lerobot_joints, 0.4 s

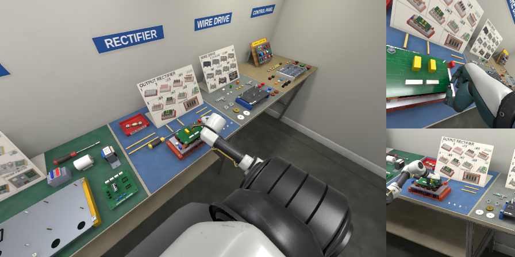R joints -8 38 108 7 -67 47, 420 -453 82, 6 -6 -100, 85 -53 8, 7, tips 17 31 107, 18 63 108, 6 43 73, -10 40 64, -22 40 57. Torso joints 447. Base. Head -40 48. Camera 50 -56 699, 52 -43 -74, -64 -77 0
{"j1.pos": -8.0, "j2.pos": 37.8, "j3.pos": 108.4, "j4.pos": 7.2, "j5.pos": -67.1, "j6.pos": 47.3, "grip.pos": 7, "thumb_x.pos": 17.4, "thumb_y.pos": 31.1, "thumb_z.pos": 106.5, "index_x.pos": 17.8, "index_y.pos": 62.6, "index_z.pos": 107.8, "middle_x.pos": 6.0, "middle_y.pos": 43.4, "middle_z.pos": 72.9, "ring_x.pos": -9.8, "ring_y.pos": 39.7, "ring_z.pos": 64.2, "little_x.pos": -22.0, "little_y.pos": 40.2, "little_z.pos": 57.5, "t1.pos": 447.3, "forward.pos": 0.0, "left.pos": 0.0, "turn_left.pos": 0.0, "pan.pos": -39.9, "tilt.pos": 47.8}

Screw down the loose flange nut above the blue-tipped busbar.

{"j1.pos": -15.3, "j2.pos": 57.6, "j3.pos": 106.5, "j4.pos": 46.4, "j5.pos": -43.0, "j6.pos": 12.3, "grip.pos": 6, "thumb_x.pos": 17.5, "thumb_y.pos": 31.1, "thumb_z.pos": 106.5, "index_x.pos": 17.8, "index_y.pos": 62.3, "index_z.pos": 107.6, "middle_x.pos": 5.9, "middle_y.pos": 43.7, "middle_z.pos": 73.3, "ring_x.pos": -9.8, "ring_y.pos": 39.7, "ring_z.pos": 66.2, "little_x.pos": -20.8, "little_y.pos": 39.2, "little_z.pos": 60.0, "t1.pos": 447.3, "forward.pos": 0.0, "left.pos": 0.0, "turn_left.pos": 0.0, "pan.pos": -39.9, "tilt.pos": 47.8}
